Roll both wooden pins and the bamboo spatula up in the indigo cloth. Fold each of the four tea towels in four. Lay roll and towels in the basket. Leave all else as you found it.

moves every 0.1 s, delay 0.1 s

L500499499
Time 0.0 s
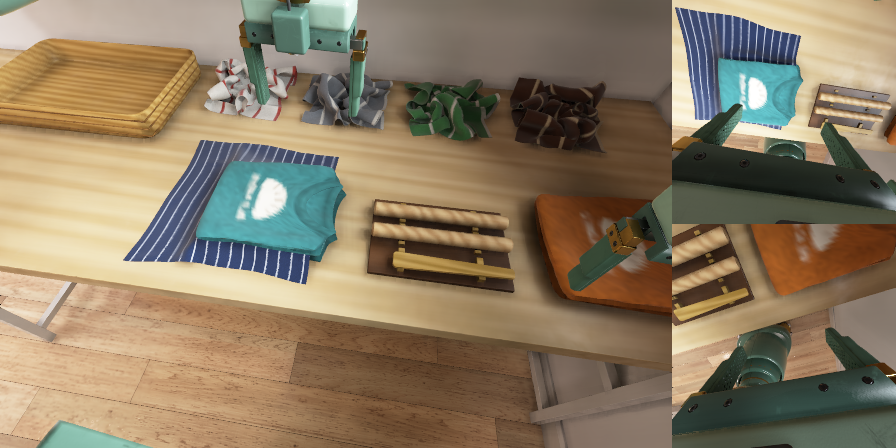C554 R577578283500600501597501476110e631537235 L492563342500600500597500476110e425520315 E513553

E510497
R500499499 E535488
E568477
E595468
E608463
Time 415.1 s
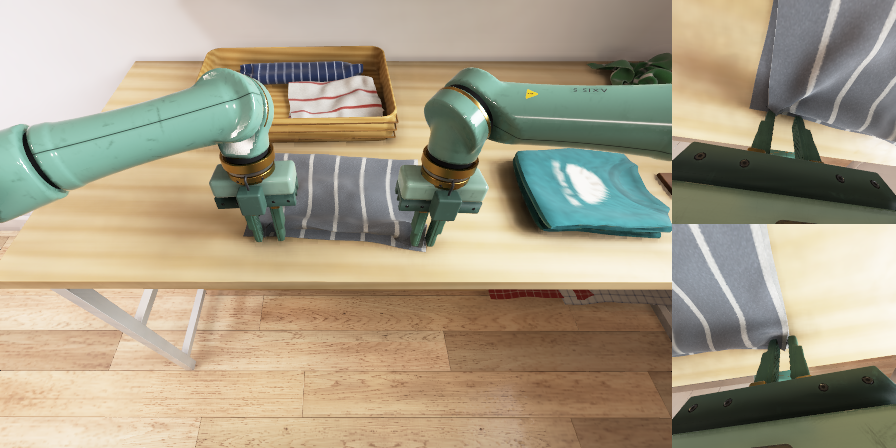C555 R534612319494598483600505497015e598541292 L474612322506598483600494499025e408558295 E500554

R506499500 L493501499
R505500500 L494501500
hold
hold
R502486498504499498506 L496488498504501502506
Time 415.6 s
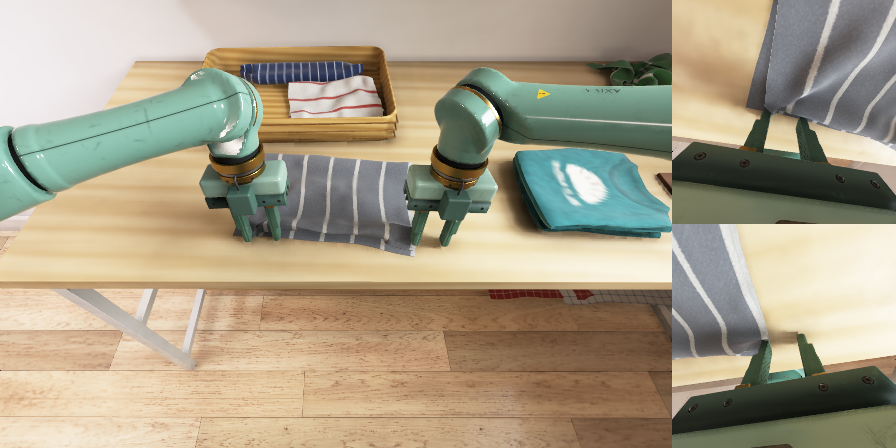C555 R537612319494598483600505497036e600541291 L471612322506598483600494499036e405557294 E500554

R504472497508499497508 L494474497508501503508
R502467498508500498500 L496468494510500503500
R499470502507500498500 L501470491511500502500
R496472507506500497500 L504472488512500502500
R494475509506500497500 L505474485511500502500
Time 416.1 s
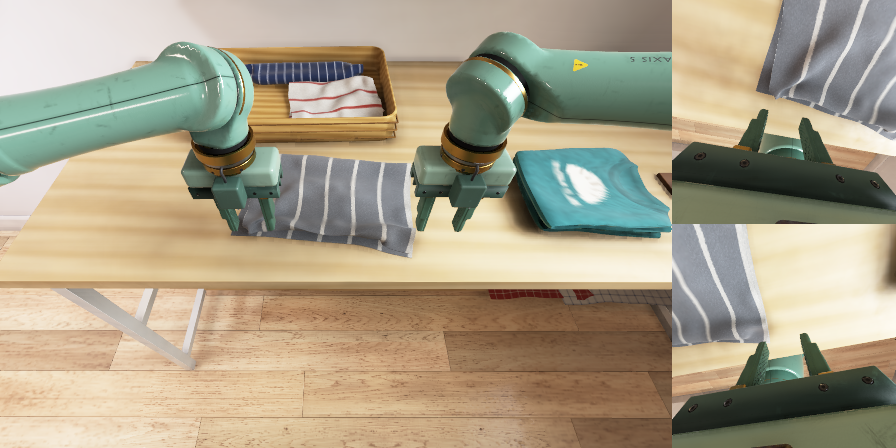C555 R538599319498600494600502498044e603533289 L470600320502600498600498498044e401549294 E500554

R496485506 L503484490507500502500
R499495502 L502494496
hold
L500500500
hold
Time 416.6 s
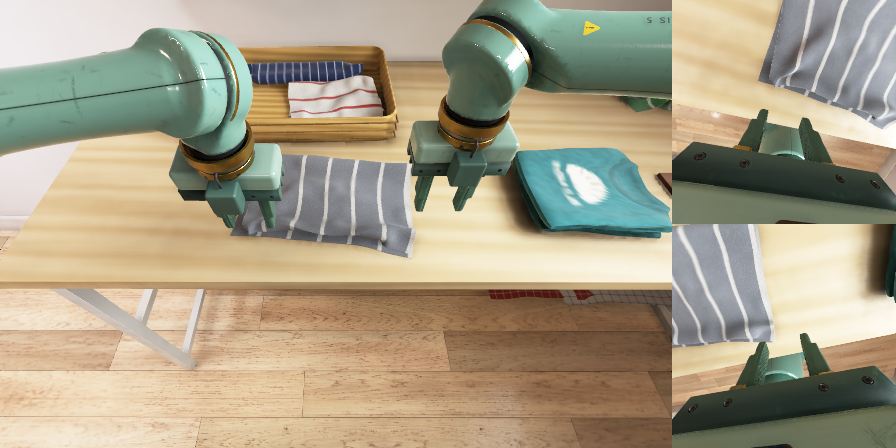C555 R536593322501600500600499498044e601528290 L471593315499600509600501498044e400543294 E500554

R500499499
R500499499
R500499498
hold
hold
R500500500
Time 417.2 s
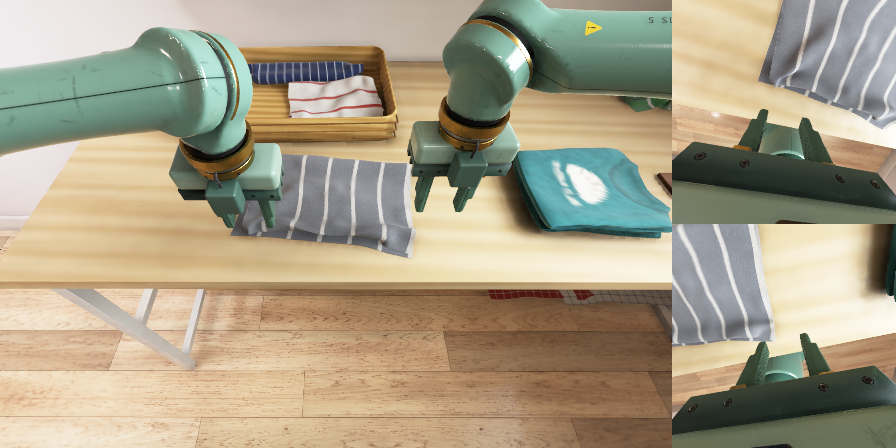C555 R536592321501600500600499498044e601528290 L471593315499600509600501498044e400543294 E500554

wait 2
B503500500
B507501500
B510502500
B512502499
B515502499
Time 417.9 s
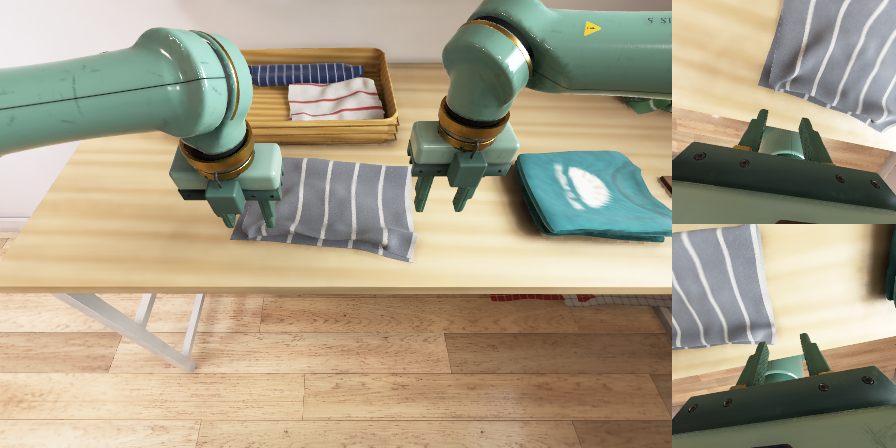C555 R536593321501600500600499498044e601528290 L471593315499600509600501498044e400543294 E500554

B517502499
B519502499
B520503499
B521503499
B521503499
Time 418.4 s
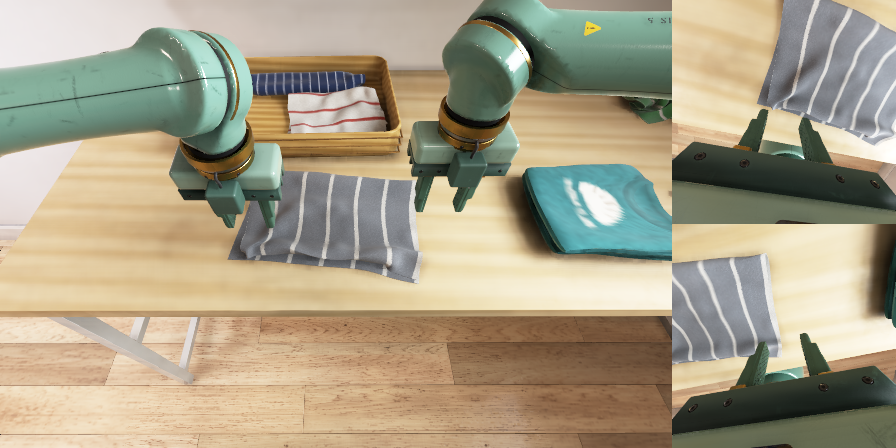C555 R536593321501600500600499498044e601528290 L471593315499600509600501498044e400543294 E500554

B520503500
B519503500
B518502499
B516502499
B514502499
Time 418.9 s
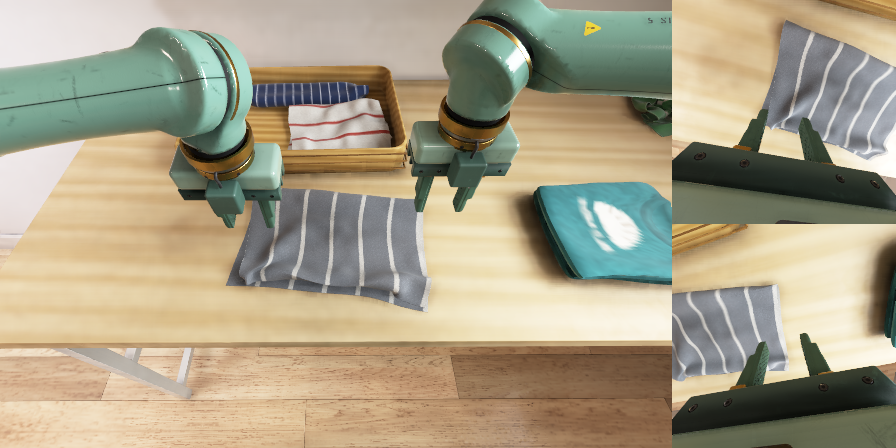C555 R536592321501600500600499498044e601528290 L471593315500600509600501498044e401543294 E500554

B511502499
B507501500
B504500500
hold
hold
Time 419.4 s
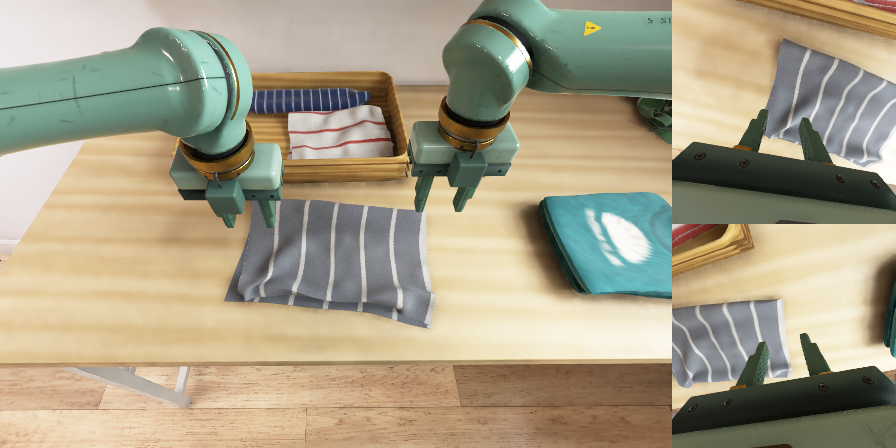C555 R536593321501600500600499498044e601528290 L471593315499600508600501498044e400543294 E500554

hold
R488500509500501500500 L511500489500501500500
R476500518499502500500 L523502479501502500500
R471500519499502500500 L525503477
R472500517499502500500 L524504478501501499500
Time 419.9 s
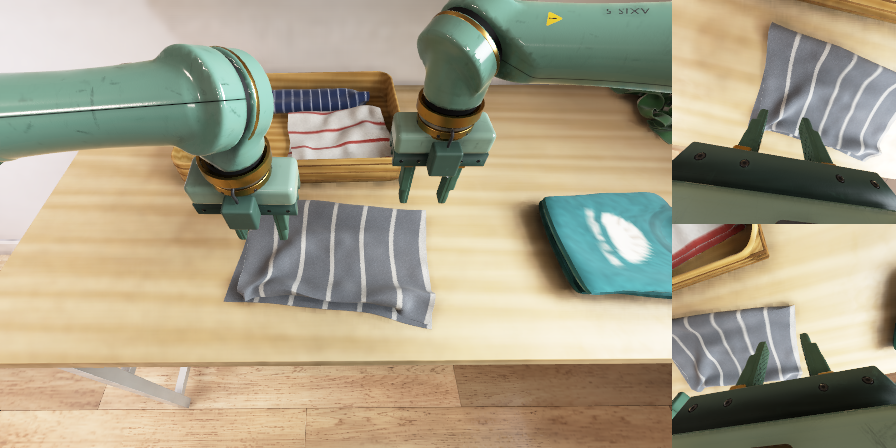C555 R530593327501600498600499496044e595528293 L477594309499600509600501496044e404542296 E500554

R473500514499502501500 L523506480501502499500
R473501511499502501500 L521507482
R473504509 L519509484500502500500
R473507506500501500500 L518510486501502500500e519510505
R474511505500502500500 L517513487502502500500
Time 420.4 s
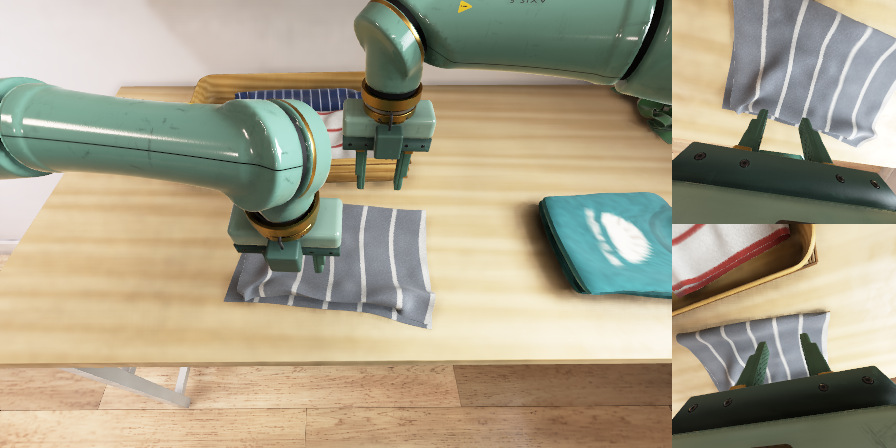C555 R515594334500600496600500493044e579530300 L489598300500599511600501493044e415543301 E500554

R475514504 L516515489
R475517503500501500500 L515518490501501500500
R476518502500501500500 L513518492501502500500
R486511500 L507511495
R496503499
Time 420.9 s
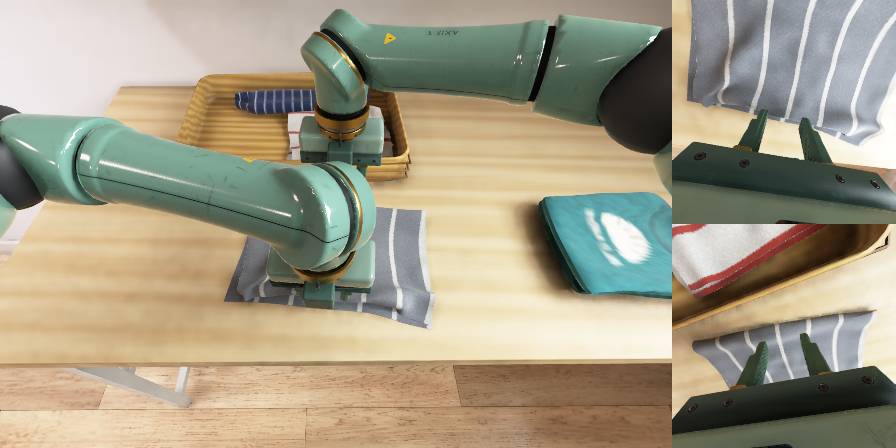C555 R501603335501600495600499491044e564536302 L497607294500599513600502490044e425550302 E500554

hold
hold
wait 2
R500499500
R500499501
hold
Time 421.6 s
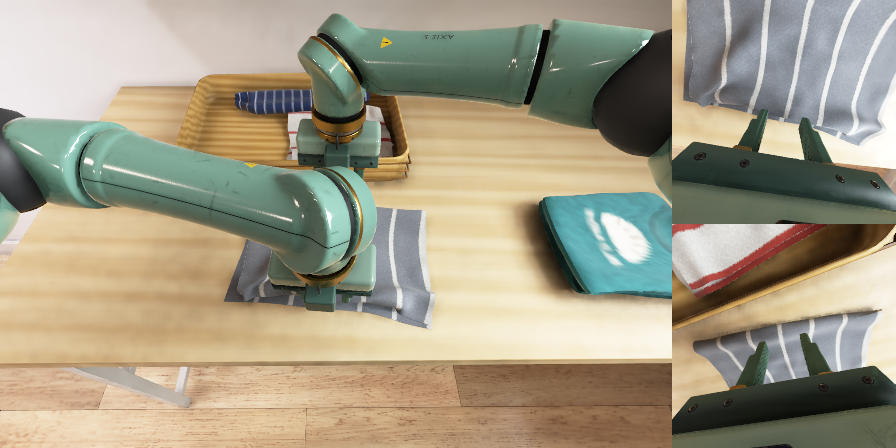C555 R501603336500600495600499491044e563536302 L497607294500599513600501490044e425551302 E500554

hold
R500500499
hold
R500503499500501500500 L500501500
R500507500 L500504500501500500500
R500511500500501500500 L500506500
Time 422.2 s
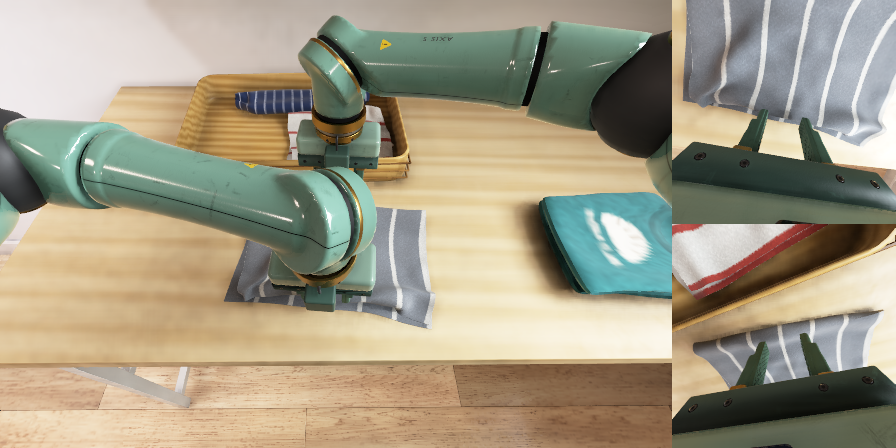C555 R501605336500600495599499490044e563537302 L497608294500599514600501490044e425551302 E500554

R500512500 L501506500500501500500
R501512500500501500500 L501506500
R501512500 L500506500501501500500
R500509500500501500500 L500505500
R500504499 L500502500500500500503
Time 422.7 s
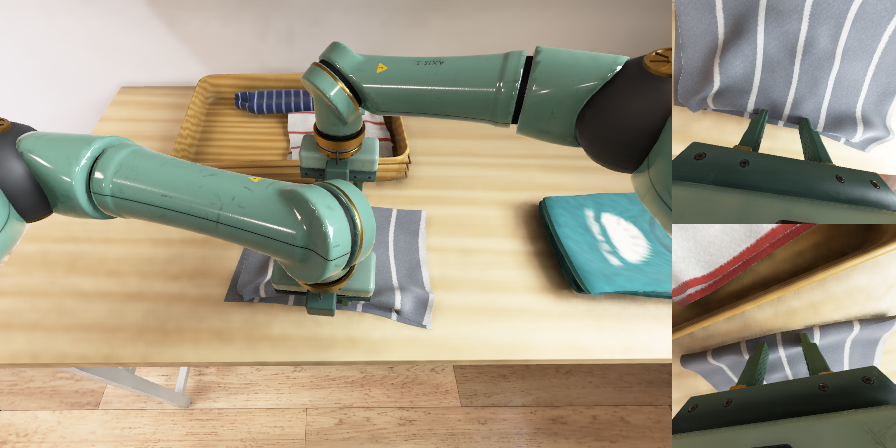C555 R501611336500600495599499488044e562541302 L497612295500599515599502489044e425554301 E500554

R500501499 L500501500500500500503
L500500500500500500497
hold
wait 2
L500500499
R500501499 L500501499
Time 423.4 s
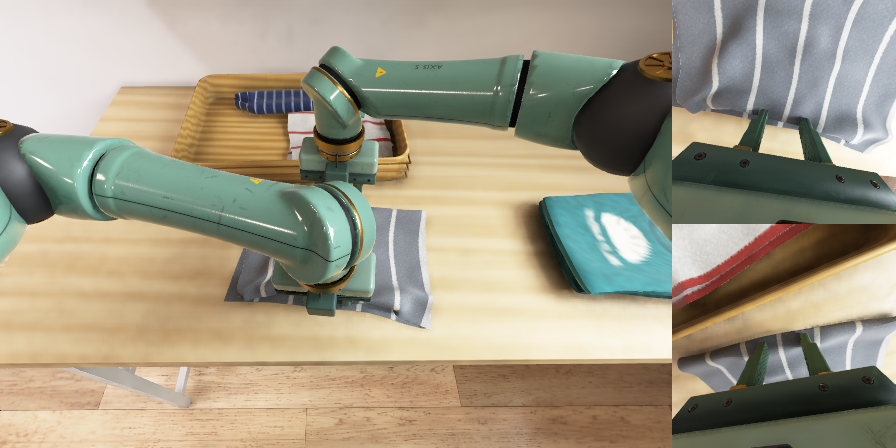C555 R501612336500600495599499488044e562542302 L497612295500599514599502489044e426554301 E500554

L500503500500500500503
R500501500 L500503500
R500501500 L500502500500500500497
R500502499 L500503500
R500501499500500501494 L500503500500500500493
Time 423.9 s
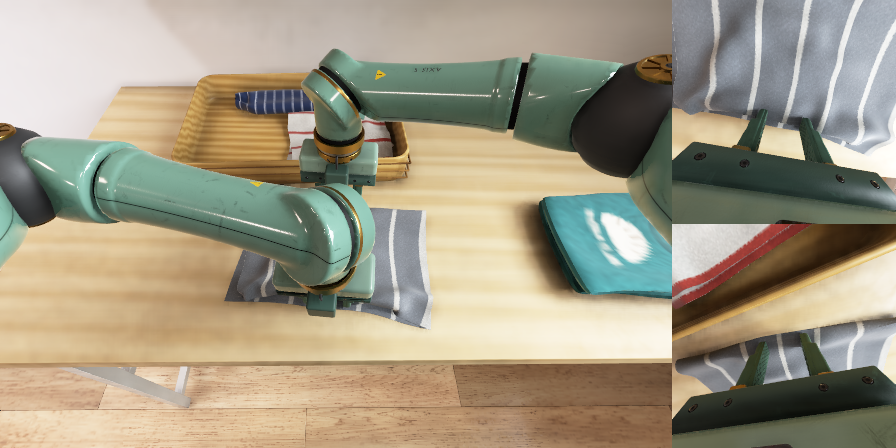C555 R501613336500600495599499488044e562542302 L497613295500599514599501489044e426555301 E500554

R500501500
R500501500500500500500
R500502500
R500502500500500500494 L499502500500500501493
L499503500
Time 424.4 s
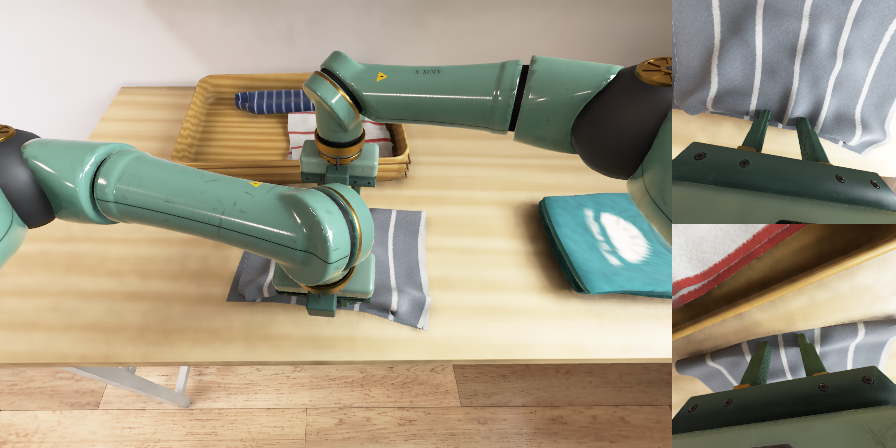C555 R501613336499600495599500488032e562543302 L497613295501599514599501489032e425556301 E500554

hold
R500502500500500499500
R500503500500500499492 L499503500500500500493
hold
R501502500
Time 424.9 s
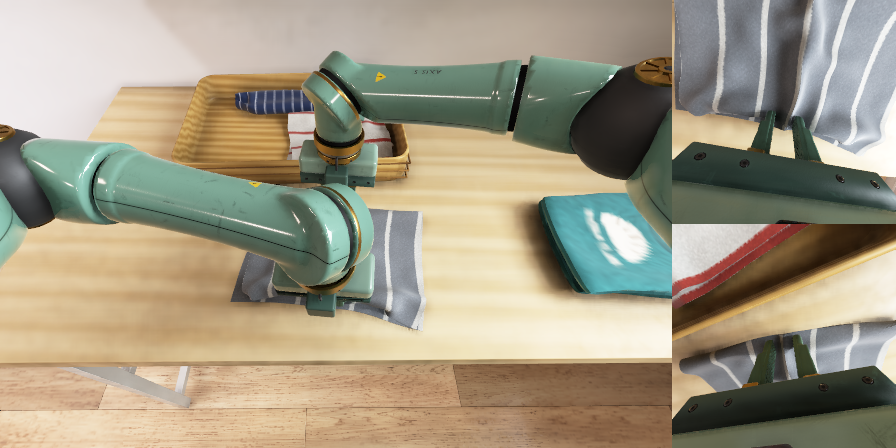C555 R501613336499600495599500488025e562543302 L497613295501599515599501488025e425555301 E500554

hold
R501502500500500500493 L499502500500500501493
hold
R501503499 L500503500
hold
R501502500499500499493 L499503500500500500492
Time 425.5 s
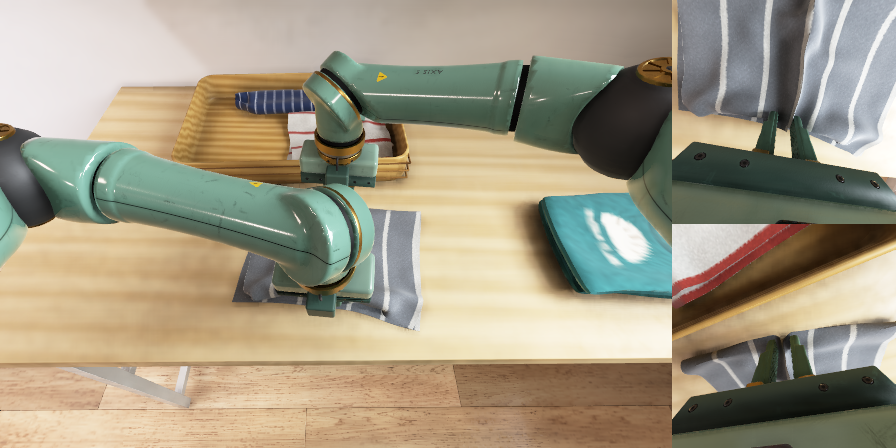C555 R501613336499600495599500488019e563543302 L497613295500599515599501488019e425555301 E500554

hold
L500503500
R501503500
R501503500500500500494 L500503500500500500493
R501503500500500500494 L500503500500500500493
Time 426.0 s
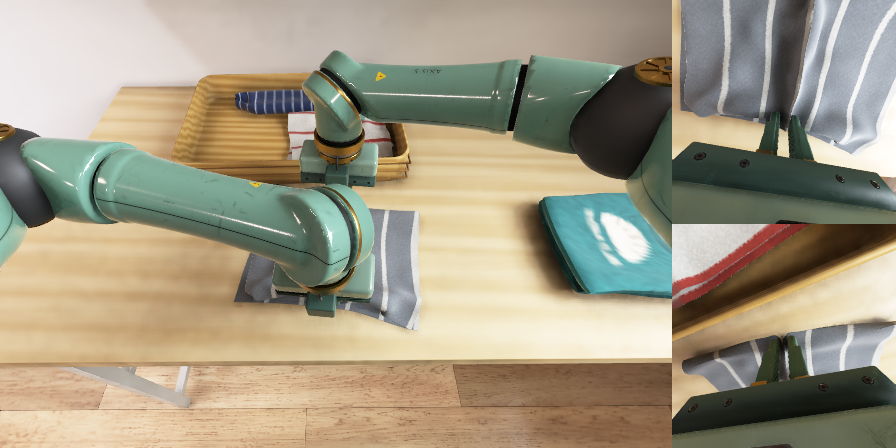C555 R501613336500600494599500488012e562543302 L497613295501599515599501488014e425555301 E500554

R500502500500500500495 L500503500499500500495
L500503500499500500495
R501503500 L500504499499500500495
L500503499
hold
hold
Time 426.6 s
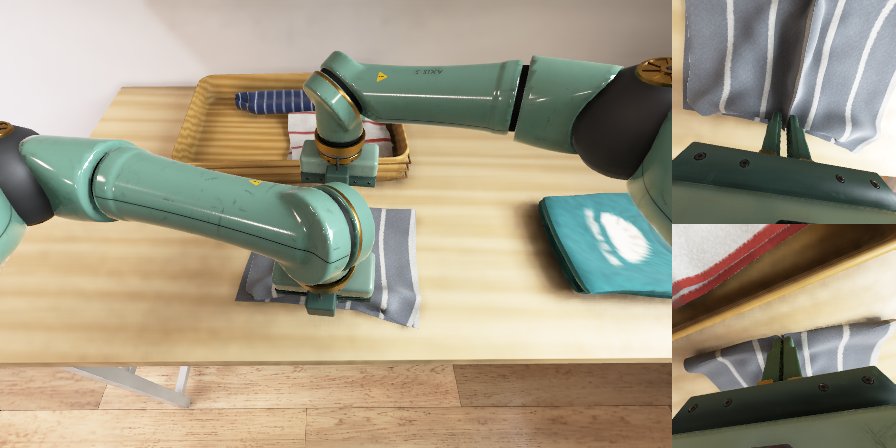C555 R501613336499600495599500488002e562543302 L497612295500599515599501488009e425555302 E500554

hold
R501502500
L500503499
hold
R500503500
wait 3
R501495500499500500500 L500497499498499500500
R501487500498499500500 L500490500496499499500
R501480500498499500500 L500484499495500499500
R501476499498501500500 L499480498496501500500
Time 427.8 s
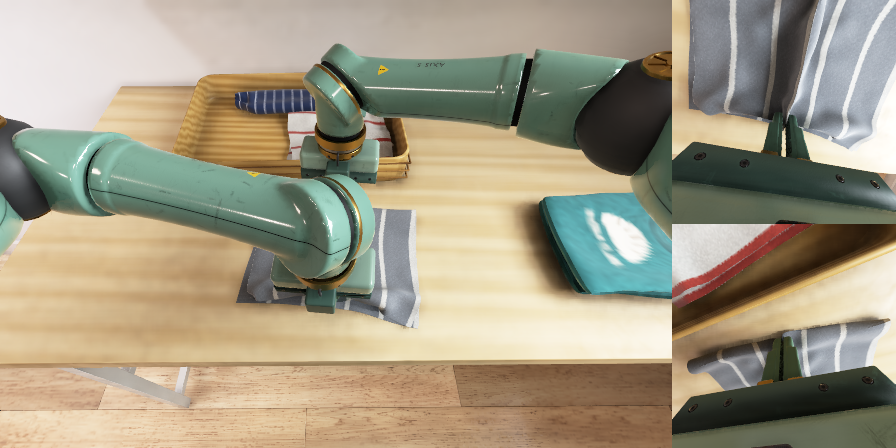C555 R501611336499600493599500488002e562541302 L497610295501599513599501489006e425553301 E500554

R504472499501506500500 L496474499499506500500
R507470498504511500500 L494470499502511500500
R510469497506513500500 L491469499503513501500e491481500
R512470496506513500500 L490471499503514501500e490483499
R511475495505514500500 L490475500503514502500e491485499
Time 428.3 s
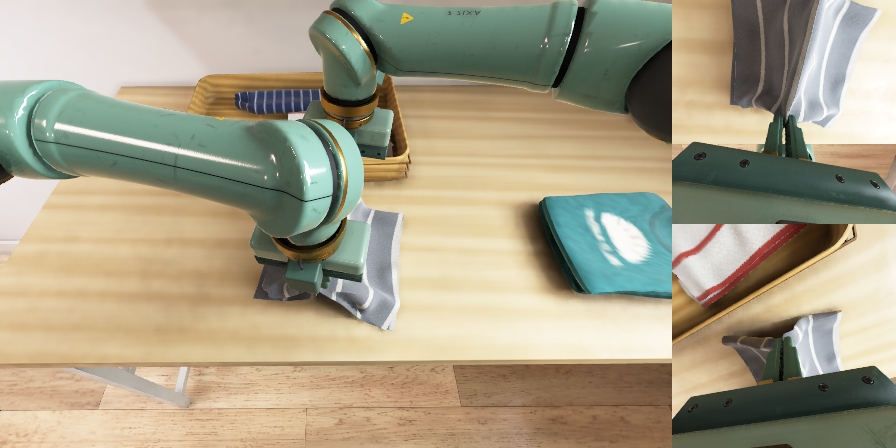C555 R504595335498600498597501475002e569532302 L494596295502599512597501475006e421543302 E500554

R510480495504515501500 L490480501503514503500
R510483495504515502500 L490483502503514503500
R510484495504514502500 L490484503503514503500
R510486494504514501500 L491486504503514502500
R510487494504515501500 L491487505503514502500
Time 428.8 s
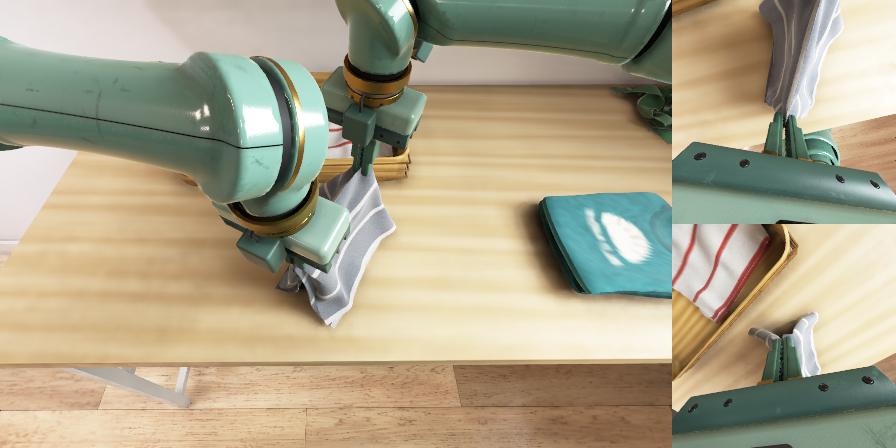C555 R510584332496600507587507450002e578526299 L489584296502598518586507450006e416536301 E500554

R510488494504515502500 L491488506503514503500
R510489493504514502500 L491489505503514503500
R509490493504514501500 L492489505503514503500
R508490493504515501500 L493490506503514503500e493502497
R507490493504516503500e511501496 L493491507504515504500e495504498
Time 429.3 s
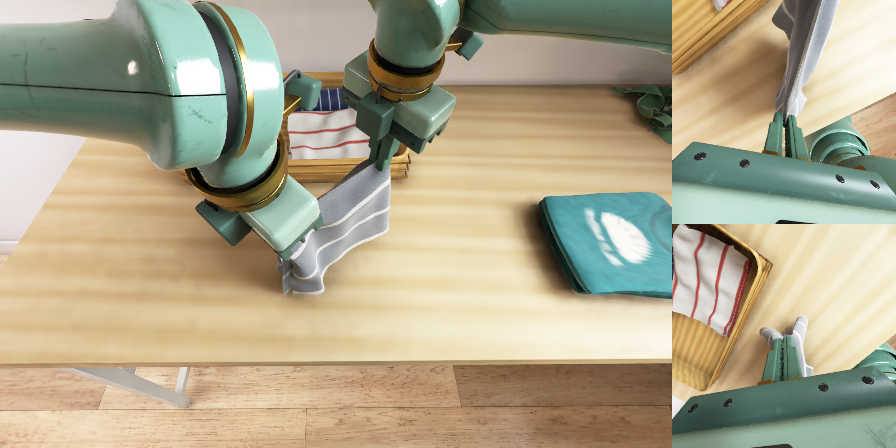C555 R515577328496599515570514430002e586523297 L484577299504597522569514429006e411534299 E500554

R507491492504516504500 L494492507504515505500
R507493492504516504500 L494492509504515505500
R507492492505516504500 L494491511505516505500
R506492491505517505500 L494492511505516505500
R506493490505517505500 L495493512504516506500
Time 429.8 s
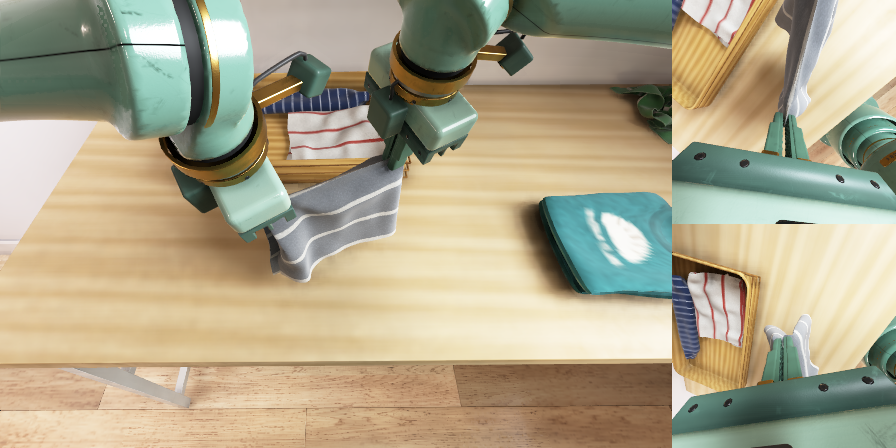C555 R518573324494597525544524414002e592523294 L481573304504596529544524413006e408535298 E500554

R506494490504517504500 L495494514504515506500
R505494490504516504500 L495494514505515505500e498511499
R505495489505516504500 L496495515505516505500
R505496489505515504500 L496496515505515505500
R504498493502510503500 L497498509503509503500
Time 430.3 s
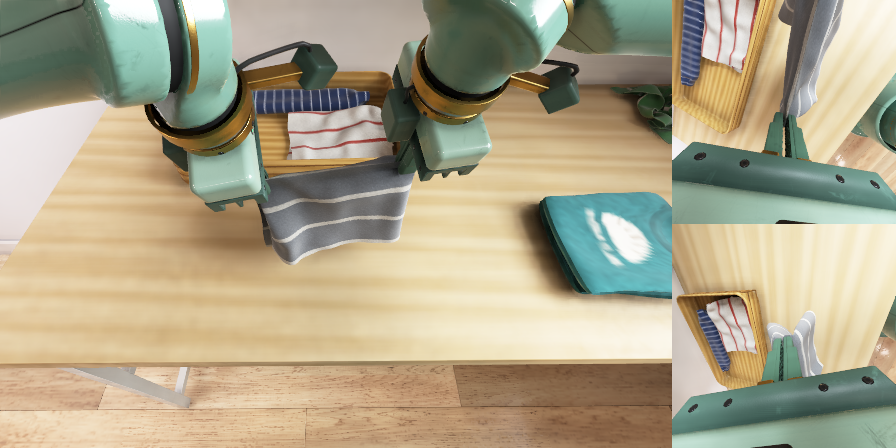C555 R520569318494594535514535407002e596523292 L479569312505594535513534407005e407540298 E500554

L498499503
R502500499500501499500
hold
hold
R502501500
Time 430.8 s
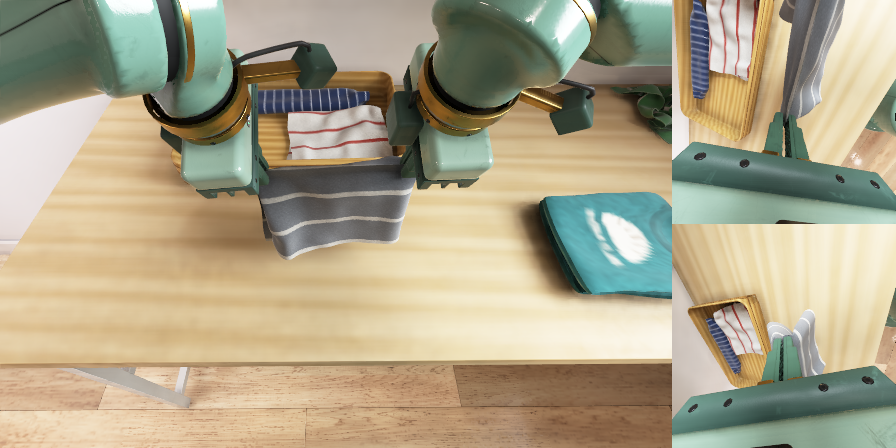C555 R521568316494592538505538408002e596523292 L479569314507593537504537407005e406542297 E500554

hold
hold
R502504500500501499500 L499503500501499501500
R502509500501501498500 L499508501503499502500
R502509500 L499508502
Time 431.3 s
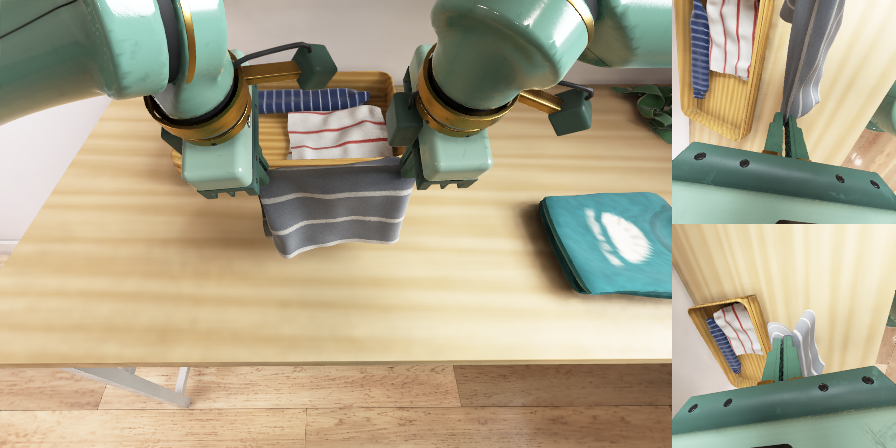C555 R521569317495592538504538408002e596523292 L479569314506593537504537407005e406542298 E500554

R502505500501501499500 L499503501501499501500
hold
hold
hold
hold
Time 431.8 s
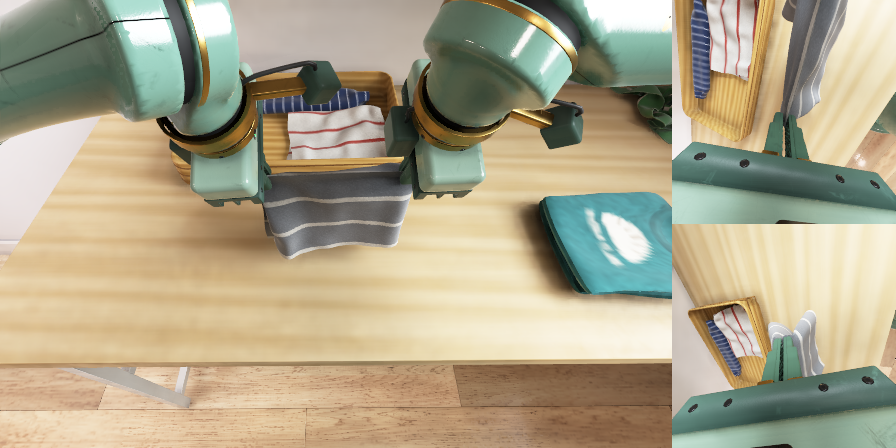C555 R521571317496592539504539408002e596524292 L479571315505592539504539408005e407543298 E500554

B502504500
B506511500
B510518501
B513524501
B516530501
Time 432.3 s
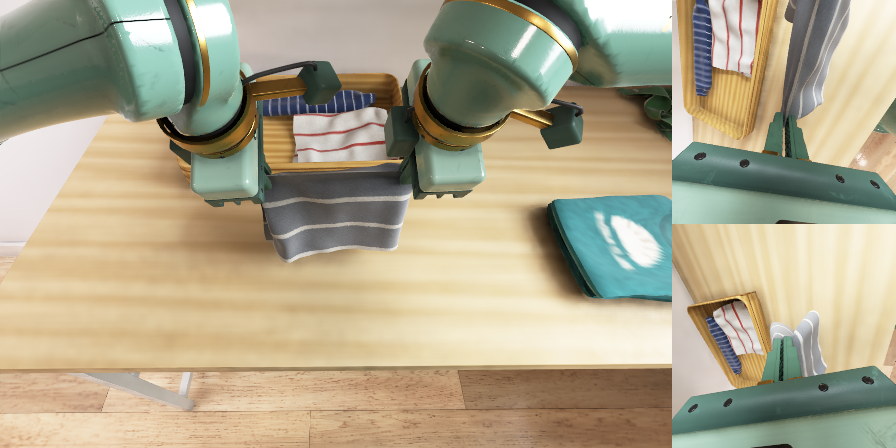C555 R521571317495592539504539408002e596524292 L479571315505592539504539408005e407543298 E500554

R501500499 B518534501
B520537501
B521538501
B521538501
B520536501
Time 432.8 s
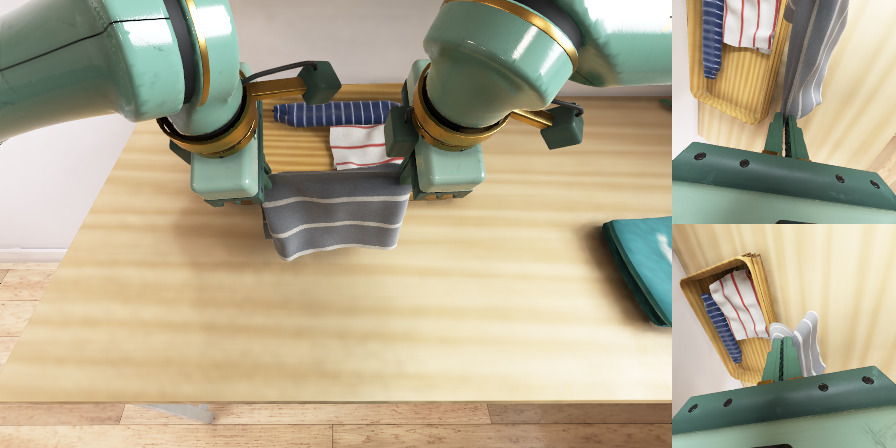C555 R521571316496592539504539408002e596524292 L479571315505592539504539408005e407543298 E500554

B518533501
B515528501
B512522501
B508516500
B504508500
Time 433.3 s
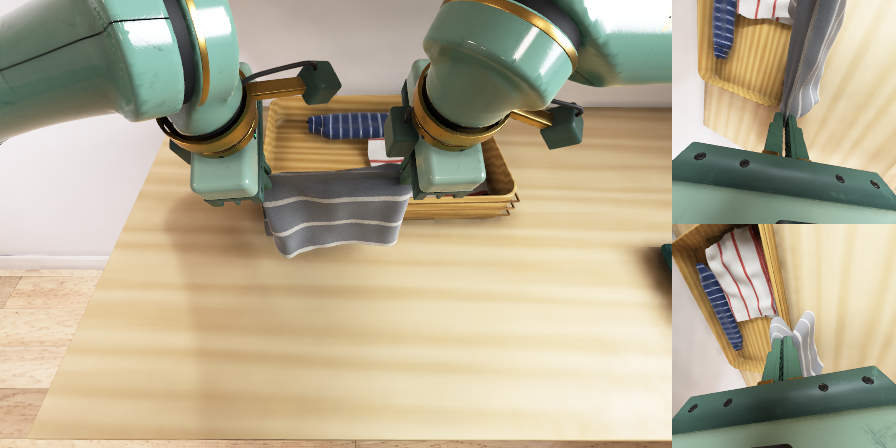C555 R521571316496592539504539408002e596524292 L479571315505592539504539408005e407543298 E500554

hold
hold
hold
hold
R500499499500500500500 L500499499500500500500
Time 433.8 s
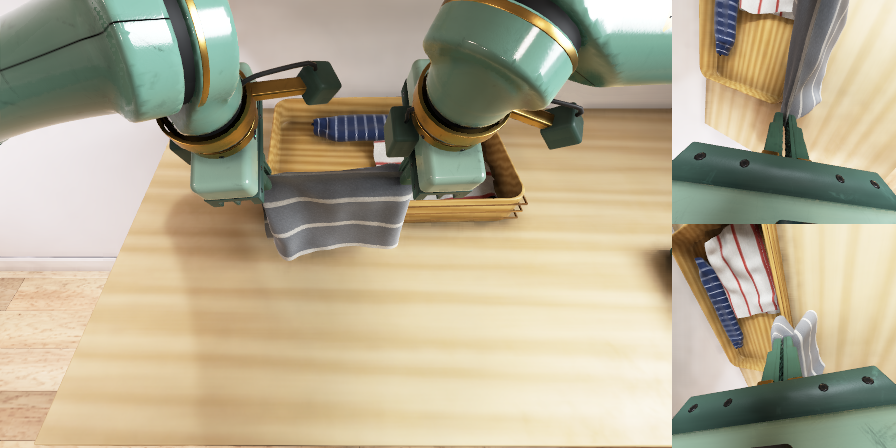C555 R521571316496592539504539408002e596524292 L479571315505592539504539408005e407543298 E500554

hold
hold
L499500500
hold
hold
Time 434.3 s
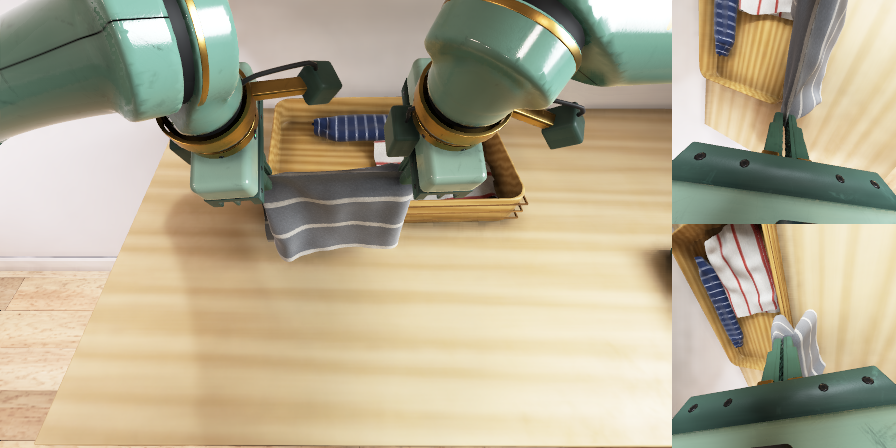C555 R521571316495592539504540408002e596524292 L479571314506592539503539408005e407543298 E500554

hold
hold
hold
hold
hold
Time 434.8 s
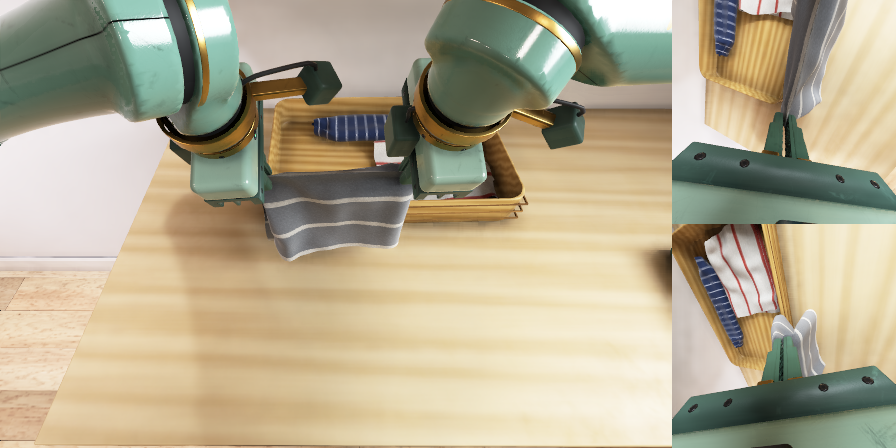C555 R521571316495592539504540408002e596524292 L479571315506592539503539408005e407543298 E500554

hold
hold
hold
hold
hold
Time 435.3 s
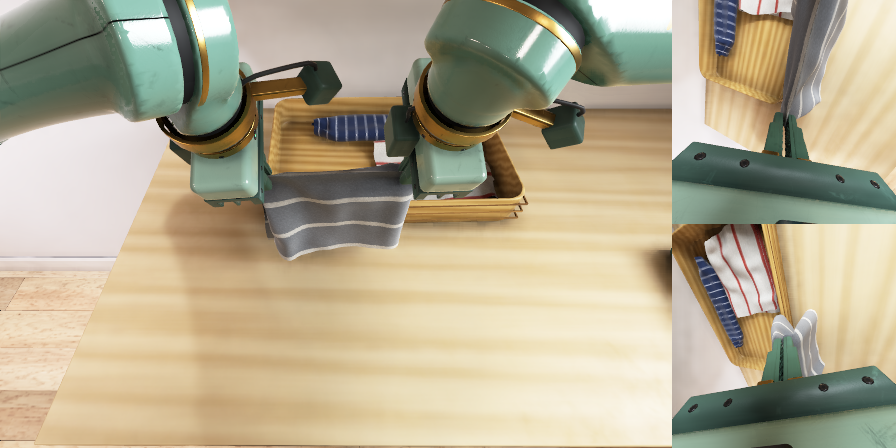C555 R521571316495592539504540408002e596524292 L479571315506592539503539408005e407543298 E500554

hold
hold
hold
R501505509 L500504510
R501509519 L501509520501500500500
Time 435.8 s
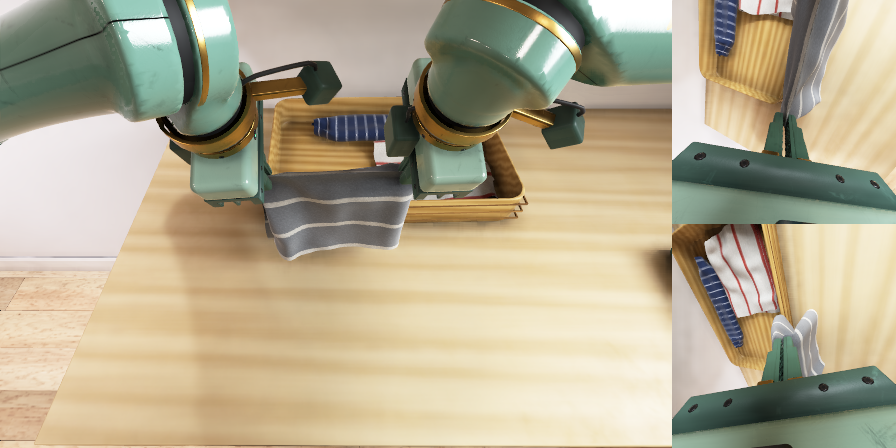C555 R521571317495592539504540408002e596524292 L480571315506592539503539408005e407543298 E500554

R501511522501500500500 L502511523
R501509522 L501509522502500500500
R501507521 L501506522e507518499
R501506520 L501506521e508516500
R501505521500501500500 L501506521500499500500e508513500
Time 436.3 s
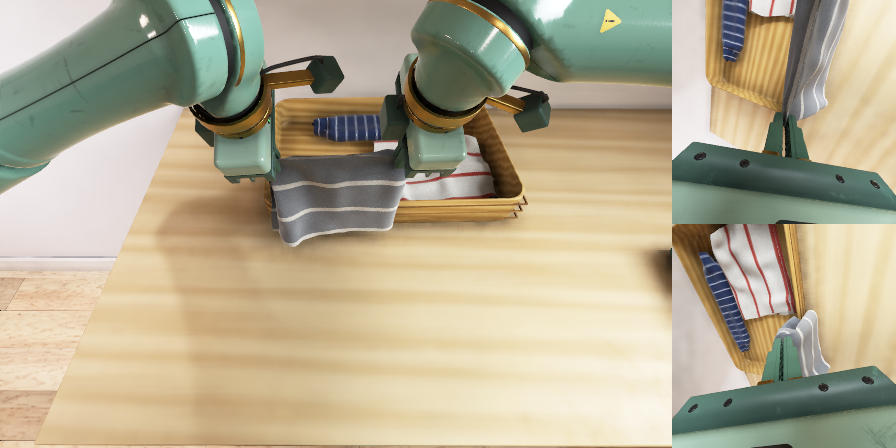C555 R521576329495592540504540408002e595528293 L481576327506591540503540408005e409552297 E500554

R501504521 L501505521e509511500
R501504521500500500500 L500505521500499500500e509511500
R501506521499499500500 L500506521499499500500
R501509521497500500500 L500508522498499500500
R501510522497500500500 L500509522497500500500
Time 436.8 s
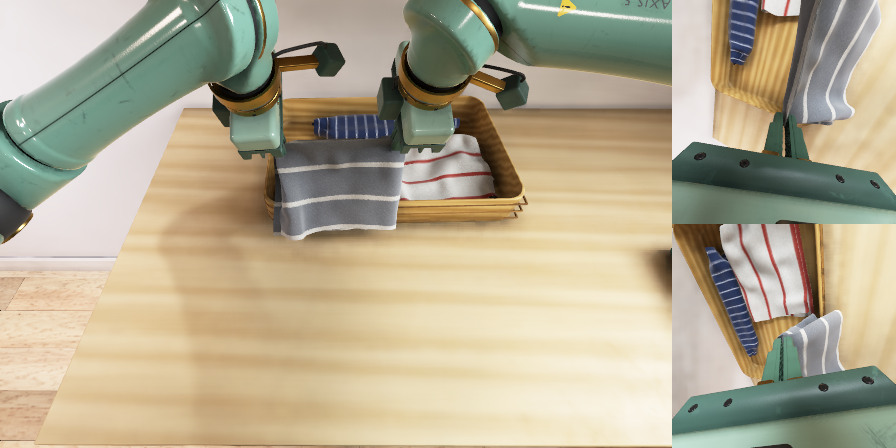C555 R522579340495592538504538408002e593530294 L482579339506592538503538407005e414558297 E500554

R500511521496500500500 L500512521496500500500
R500513521496500500500 L500514521496499500500
R501515521496500500500 L499515521496499500500
R500516520496500500500 L499516519496500500500
R500516517495500499500 L500517517496500500500
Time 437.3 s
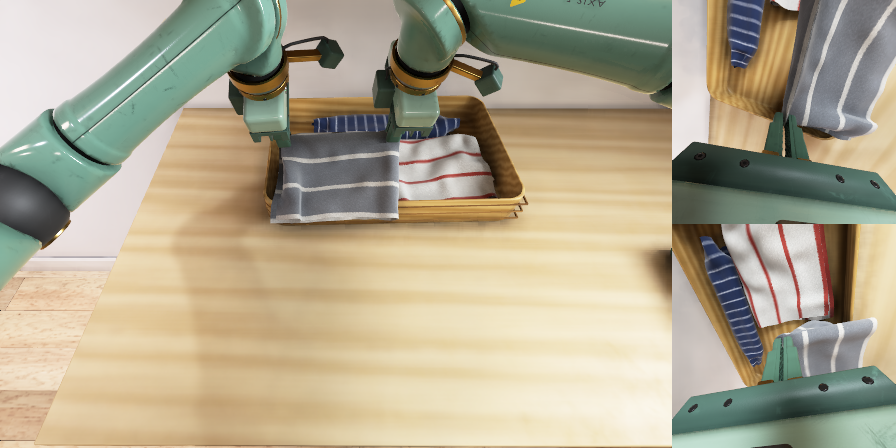C555 R522586352495595530504530405002e588534297 L482586351506595530503530405005e421562298 E500554

R500516516495500499500 L499517516495499500500e516508500
R501516515495500500500 L499518514495499500500e516506501
R501517514494500500500 L500519513495499500500
R500516513494500500500 L500518512494499500500
R500517512494500500500 L499518512494500500500
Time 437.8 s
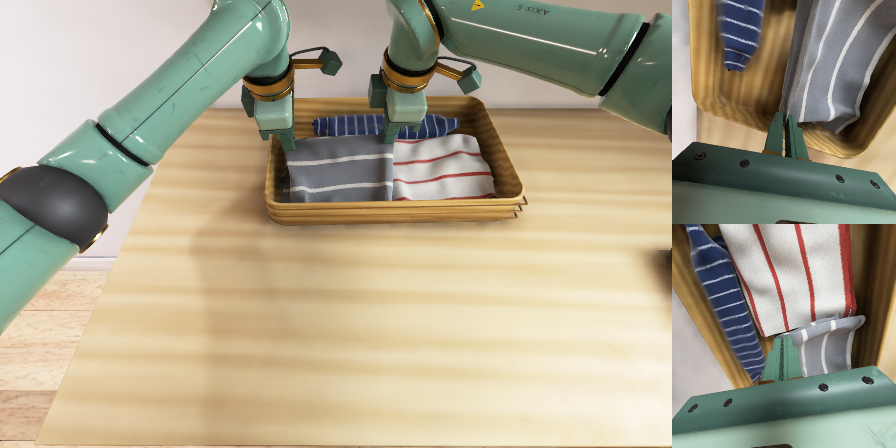C555 R522595361495598519504519402002e579538300 L482596359506598520503519402005e429565299 E500554

R501516511494500500500 L500518511494500500500
R500516511494500500500 L500518510494499500500
R500516510494500500500 L500517510494499501500
R500514508494500499500 L499515509495500501500
R501508505 L499509504497500500500
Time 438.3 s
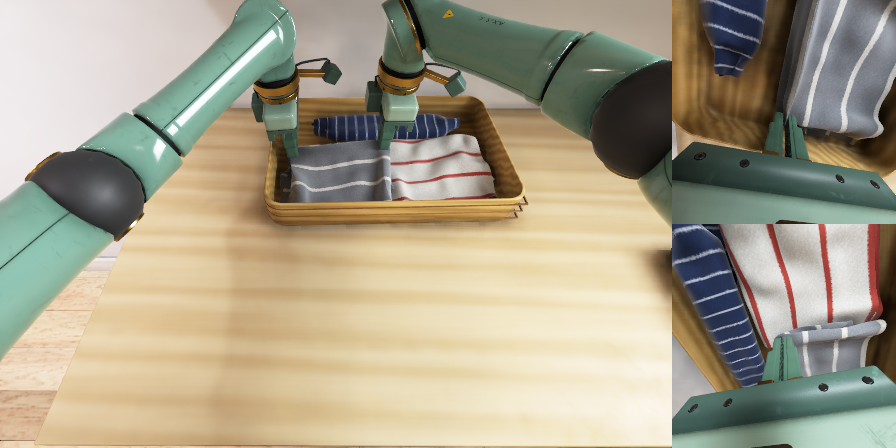C555 R523604367495600507504507400002e566542302 L482605366506600507503507400005e440562300 E500554

L499502501
R501500499500500500500
hold
hold
R500499500
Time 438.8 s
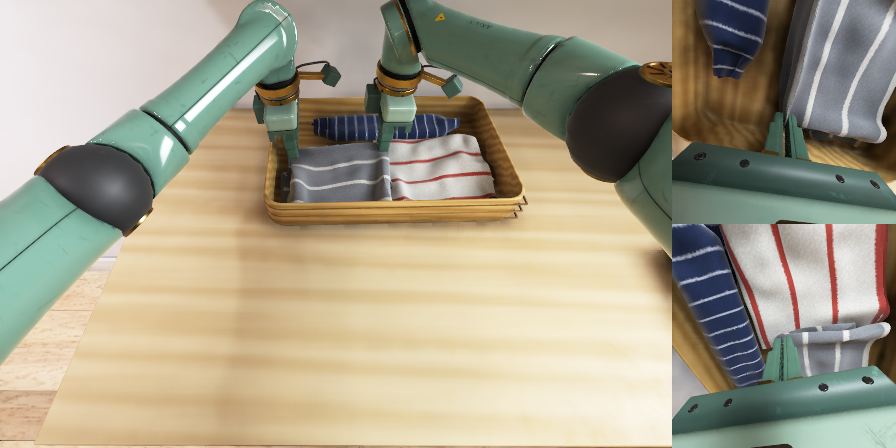C555 R523606368495600505504505400002e561543302 L482607367506600506503506400005e442560301 E500554

R500499500500500500514 L500500499500500501514
R501499499500500500507 L500500499500499501503
L500499499500499500504
R500499500500500500506 L500499499500500500500
R500499500500501500514 L500499500499500500514
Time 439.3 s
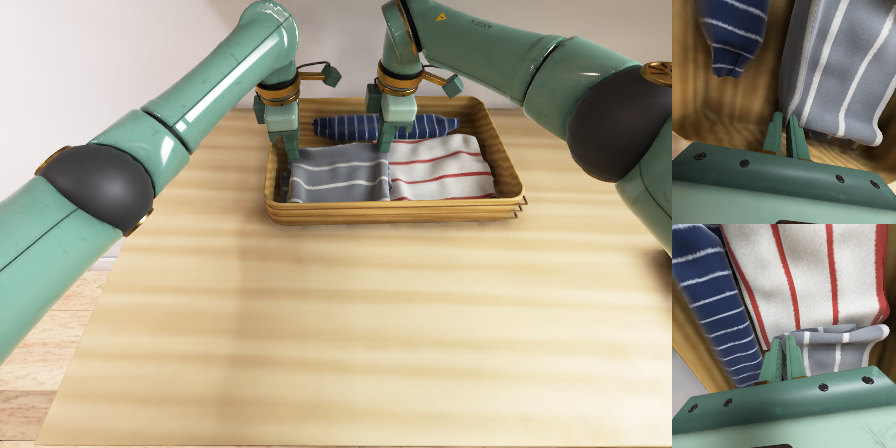C555 R523606368495600505504505400009e562543302 L482607366505600506504506400015e442560301 E500554

R500499500
R500496503 L500495502500500501500
R500489507 L500489506
R500482507501500500500 L500481507501500500500
R500476503503500500500 L500474504503500500500
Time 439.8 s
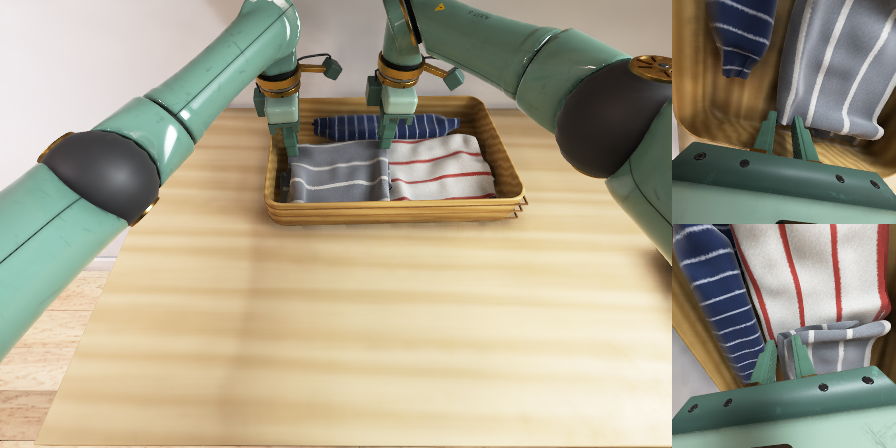C555 R523603370495600505503505400022e559542302 L482604368504600505504505400022e445557301 E500554

R500475500504497500504 L500472498504497500504
R501480499503492499500 L499478489504492499500
R502485498502488498500 L497484481503488499500
R503488498502487499500 L496487474502487499500
R504490498502487499504 L496490472502487498504
